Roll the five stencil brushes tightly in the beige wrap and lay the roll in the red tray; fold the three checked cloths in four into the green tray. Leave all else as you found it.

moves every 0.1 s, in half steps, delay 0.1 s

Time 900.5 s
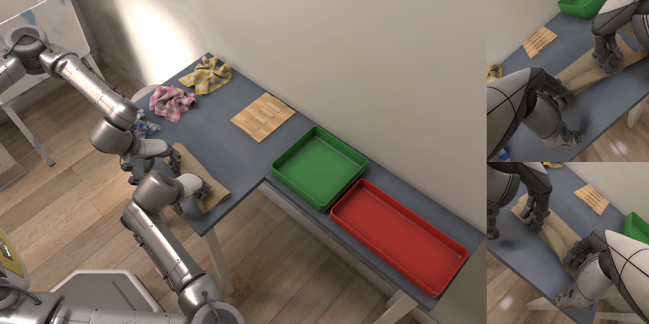C556 R445737375487599495558512581055t513516634i525586635m507587636r489586631e475687276 L425737400494599487417488445055t513485634i525414635m506414636r489413631e347658451

R489500489m500499499 L487500489
R487500489 L488500491
R487500489 L488500491
R487500489 L487500489
R487498489 L487498489
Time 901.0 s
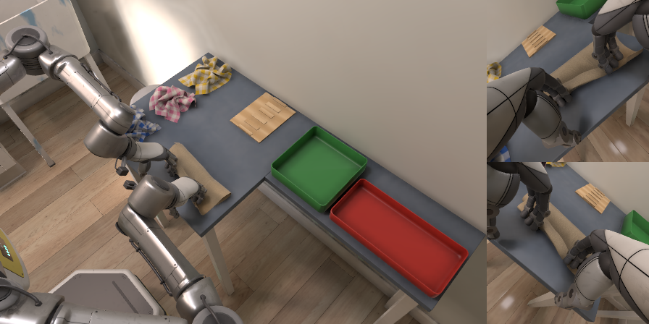C556 R442737372487599495558512581054t513516634i525586635m506586635r489586631e475688274 L422737397494599487417488445055t513485634i525414635m506414636r489413631e347658451

R487498489 L487498489
R487498489 L485498488
R487498489 L485500488
R487498489 L487500489
R486500491 L489498489
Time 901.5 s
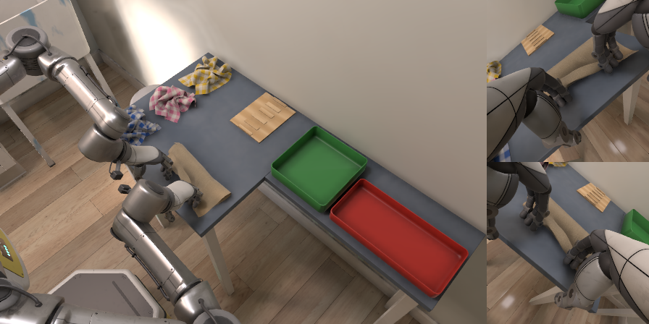C556 R439737370487599495558512581054t513516634i525586635m506586635r489587631e474689273 L419737394494599487417488445055t513485634i525414635m506414636r489413631e348659451

R490500492 L490498492
R493498495 L493498495
hold
R496498499
L498498499
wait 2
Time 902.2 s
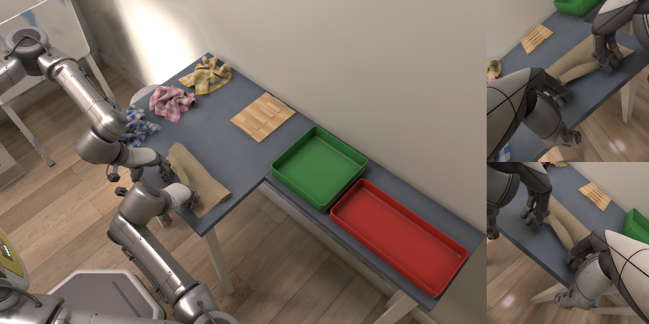C556 R438737368487599495558512581054t513516634i525586635m506586635r489587631e474689272 L418737393494599487417488445055t513485634i525414635m506414636r489413631e348659451

R498496499 L496494499
R500492500e504488501 L496488500
R502486501 L494478504
R504482501501502498500 L490468509
R507482505503504499500 L480460518
R512486509503508499500 L471454532
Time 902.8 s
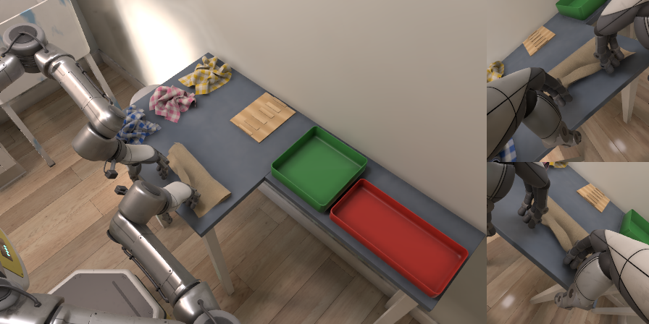C556 R440734369487599496559511580054t513516634i525586635m506586635r489587631e475687273 L416731395494599487417488445055t513485634i525414635m506414636r489413631e345654453

R516490514503510499500 L461452547
R517494517505512498500 L451452557
R515496516506512496500 L447454563
R512500515503514497500 L446454565
R508504514503512497500 L448454566
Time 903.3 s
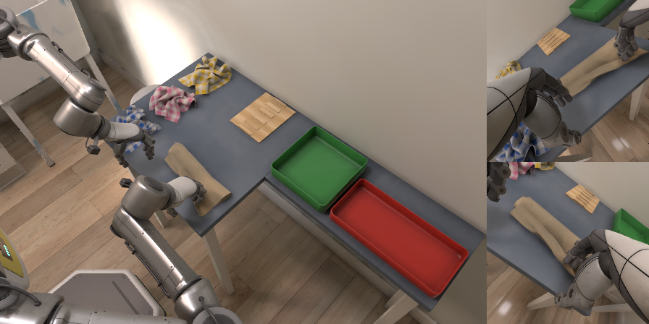C556 R444733373489599500566507575054t513516634i525586635m506586635r489587631e475688275 L406721408494599487417488445055t513485634i525414635m506414636r489413631e324644460

R503508514503512499500 L449454568
R501510513503510499500 L451458569
R500510513503510499500 L454462572
R496510511503508499500 L456468578
R493508512501508498500 L461470582
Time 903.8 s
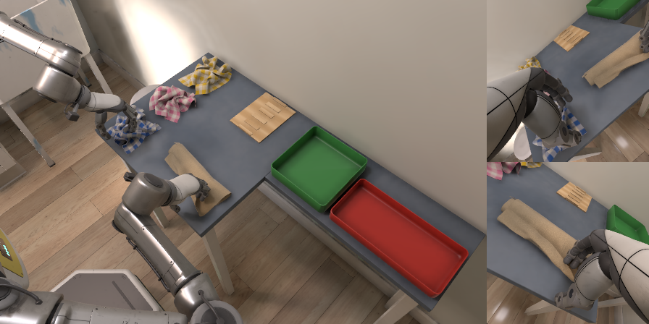C556 R445736377489599503574505567054t513516634i525586635m506586635r489587631e473693279 L392709428494599487417488445055t513485634i525414635m506414636r489413631e298637461

R491504514 L464474580
R487502517 L468476574
R488500515 L474482559
R486500514 L482486538
R486500514e497504526 L490492520
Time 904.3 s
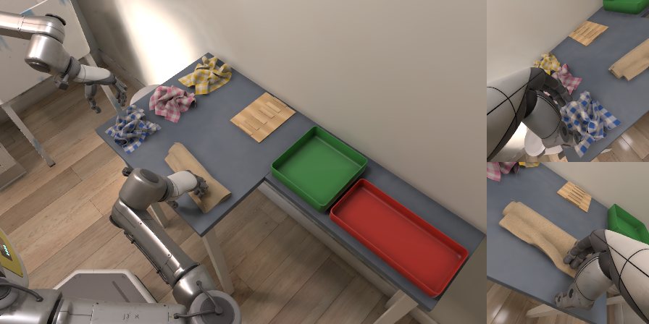C556 R442737381490599503575505566054t513516634i525586635m506586635r489587631e472695285 L386704445494599487417488445055t513485634i525414635m506414636r489413631e283635458

R486500516e499502525
R486498516e497502525 Le504496500
R486498514e496504522
R486498514
R486500514
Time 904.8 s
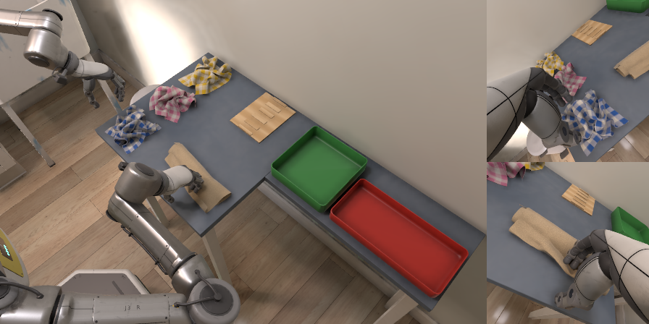C556 R438737385490599503575505566054t513516634i525586635m506586635r489587631e471696291 L385704447494599487417488445055t513485634i525414635m506414636r489413631e283634458

R486500514
R486500516
R486498514
R484498513
R484498513
